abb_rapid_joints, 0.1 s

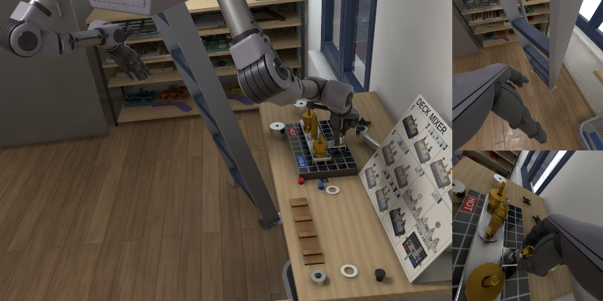R joints -30 37 97 42 -30 -12, 300 -451 88, -1 0 -100, 98 19 -1, 27, tips 15 26 124, 22 67 125, 5 67 126, -11 40 66, -27 38 59. L joints -61 5 139 3 -49 58, 158 250 219, 9 -53 -84, -70 -63 33, 96, tips 15 12 123, 26 -105 124, 5 -106 125, -16 -106 122, -40 -102 103. Torso joints 734. Base. Camera -828 -941 867, 63 54 -56, 60 -80 -10
T_ROB_R: MoveAbsJ [-29.9,36.6,97.0,42.4,-29.5,-12.1], vmax, fine, tool0;
T_ROB_R: g_MoveTo 26.6;
T_ROB_R: Set_thumb [14.6,25.6,124.2];
T_ROB_R: Set_index [22.3,67.3,125.4];
T_ROB_R: Set_middle [5.0,67.1,125.7];
T_ROB_R: Set_ring [-11.3,39.9,65.6];
T_ROB_R: Set_little [-27.1,37.8,59.0];
T_ROB_L: MoveAbsJ [-60.5,4.8,139.5,3.4,-49.0,58.3], vmax, fine, tool0;
T_ROB_L: g_MoveTo 96.0;
T_ROB_L: Set_thumb [15.0,12.0,123.1];
T_ROB_L: Set_index [25.9,-105.4,124.4];
T_ROB_L: Set_middle [5.0,-106.2,125.3];
T_ROB_L: Set_ring [-16.1,-106.3,121.7];
T_ROB_L: Set_little [-39.7,-102.0,103.2];
Set_torso [733.7];
Set_base [0.0,0.0,0.0];

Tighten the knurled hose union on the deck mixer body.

T_ROB_R: MoveAbsJ [-30.0,29.0,96.4,11.8,-30.6,24.4], vmax, fine, tool0;
T_ROB_R: g_MoveTo 10.7;
T_ROB_R: Set_thumb [16.7,44.2,119.5];
T_ROB_R: Set_index [21.2,58.9,122.6];
T_ROB_R: Set_middle [5.0,59.6,122.2];
T_ROB_R: Set_ring [-11.3,39.9,62.9];
T_ROB_R: Set_little [-27.1,37.8,56.7];
T_ROB_L: MoveAbsJ [-60.5,4.7,139.4,3.4,-49.1,58.3], vmax, fine, tool0;
Set_base [0.1,0.0,0.0];
